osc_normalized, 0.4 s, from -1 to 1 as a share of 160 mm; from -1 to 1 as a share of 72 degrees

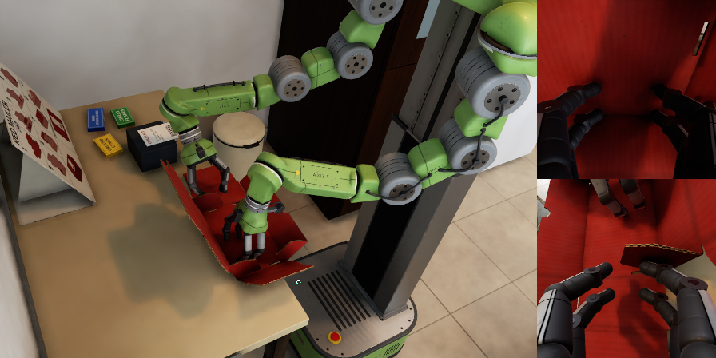R 512 -149 49, -16 64 -75, 97 -2 -23, 30, tips 18 -23 146, 18 23 147, -18 23 147, -18 -23 147. L 521 29 22, 21 -1 -98, 3 100 0, 60, tips 18 38 147, 18 -37 147, -18 -37 147, -18 38 147. Base. Camera 937 717 1062, -40 -59 -70, -87 47 11

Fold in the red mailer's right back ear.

[0.103, 0.350, -0.051, 0.000, 0.003, 0.000, 0.56, 0.000, 0.000, 0.000, 0.000, 0.001, -0.004, 0.000, 0.000, 0.000, 0.000, 0.000, 0.000, 0.001, 0.002, -0.001, 0.000, 0.000, 0.000, -0.27, 0.000, 0.000, 0.000, 0.000, 0.000, 0.000, 0.000, 0.000, 0.000, 0.000, 0.000, 0.000, 0.000, 0.000, 0.000]
